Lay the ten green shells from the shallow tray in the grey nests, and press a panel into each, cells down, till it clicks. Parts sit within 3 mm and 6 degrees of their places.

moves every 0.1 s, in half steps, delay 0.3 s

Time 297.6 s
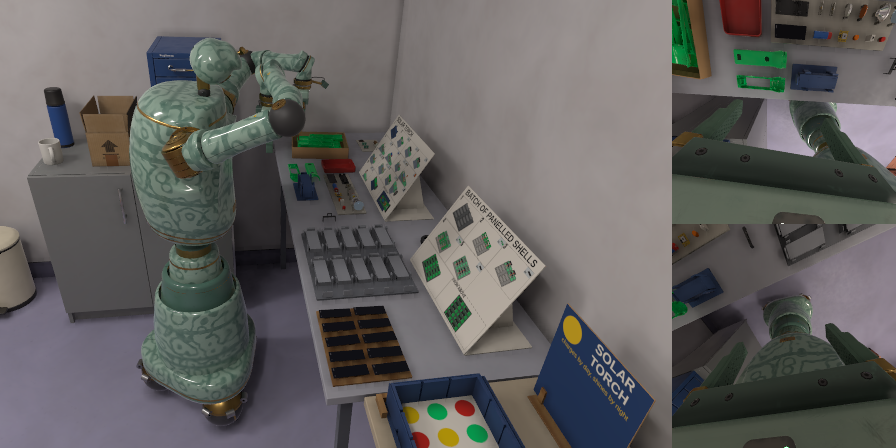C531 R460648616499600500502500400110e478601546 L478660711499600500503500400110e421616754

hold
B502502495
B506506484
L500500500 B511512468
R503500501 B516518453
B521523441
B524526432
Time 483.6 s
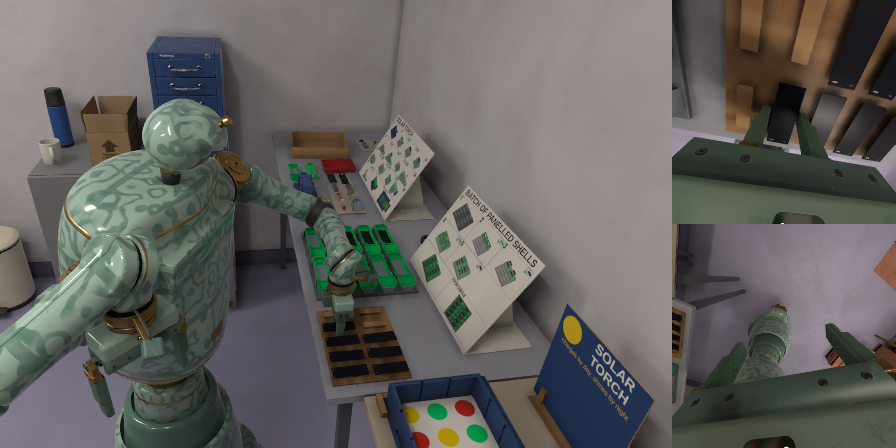C531 R442649374501600500436501423110e392632337 L516723490500600500519500402031e500676560

L500492500500500500493
L500486500500500500504
L501472502
L500456504500502500500e512478503
L499442518500508500500
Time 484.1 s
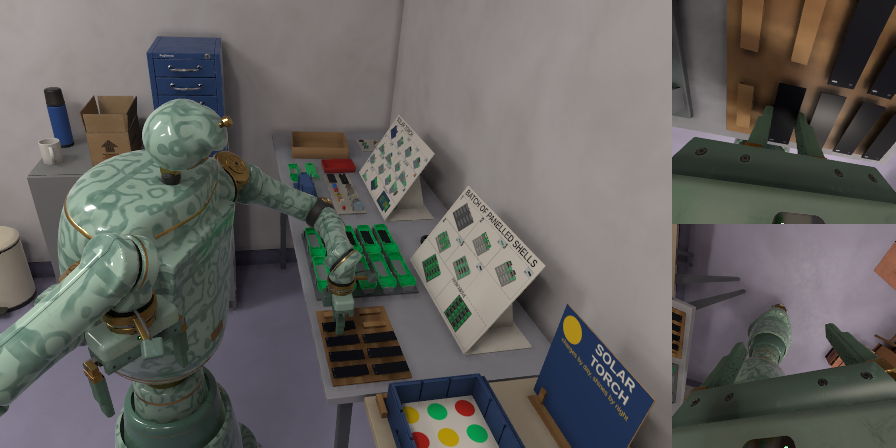C531 R442649374501600500436501423110e392632337 L516722490500600500519500402031e500676560

L497436538500518500500
L495452580501536502500
L493474618501550502500e444476599
L492490636503558501500e419480612
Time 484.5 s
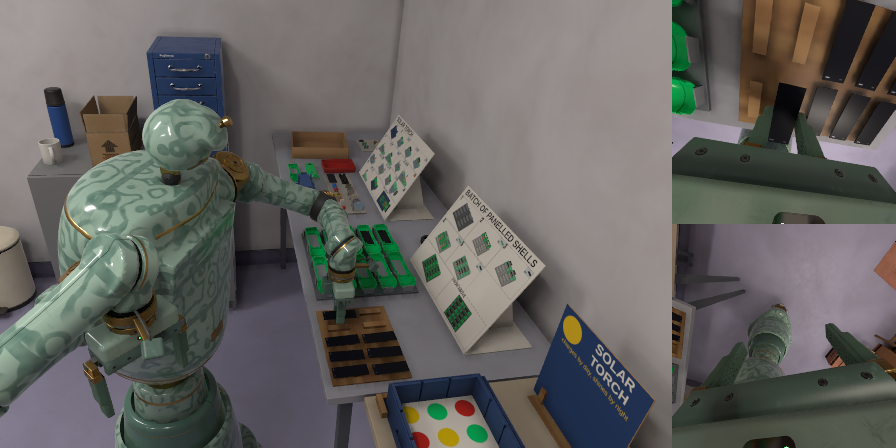C531 R442649374501600500436501423110e392632337 L516713492501600500515500401031e502671562

L492498640503562501500e407470609
L492500640503562501500
L490500641503560501500
L489500639503560501500
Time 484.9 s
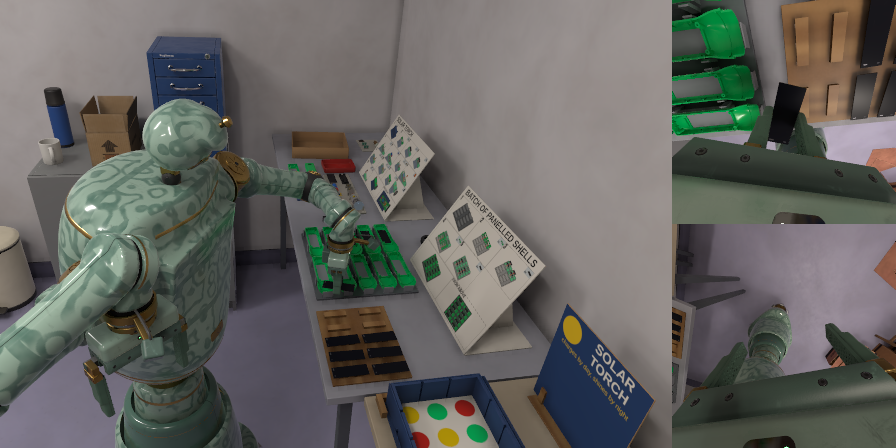C531 R442648374501600500436501423110e392632337 L515707516500600499479499402031e493665581

L491500638503562501500
L495498637500562500500
L494496635500562500500
L493496638500562500500e440386501
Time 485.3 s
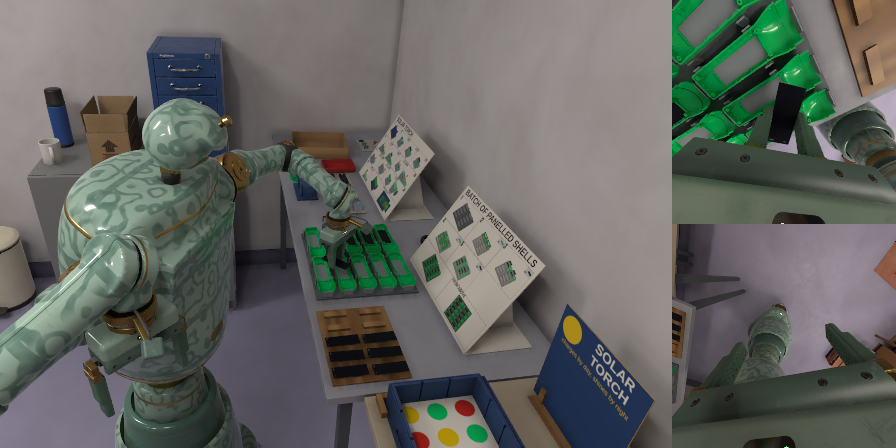C531 R442649374501600500436501423110e391632337 L513708545499600500440499420031e472650600

L493498633500560500500
L494502615500552500500
L493506592502542499500
L494510563502530499500
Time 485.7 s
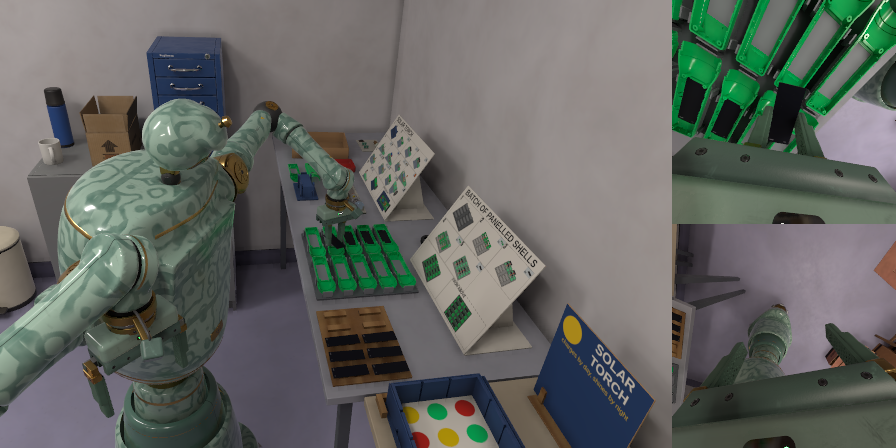C531 R442649374501600500436501423110e392632337 L512708573499600500412499453031e458621605

L498514538500518500500
L498512516500510500500
L500508504
hold
